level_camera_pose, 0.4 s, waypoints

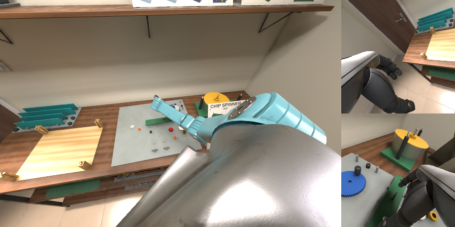R 16 618 560, -6 95 30, 98 0 20, 59, tips 15 -4 124, 15 97 126, 6 44 74. L -558 240 -122, 0 100 0, 89 0 -45, 60, tips 15 -9 125, 23 -84 126, 7 -85 126. Base. Head -49 48. Camera 703, 0 74 67, 100 0 0
R504654390494595530598500520059t500500500i500500500m500500500 L361560220500600500589500455060t500500500i500500500m500500500 B500500500 E500500

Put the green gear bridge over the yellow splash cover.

R504664390493595531598501520059 L360560220500600500589500455060
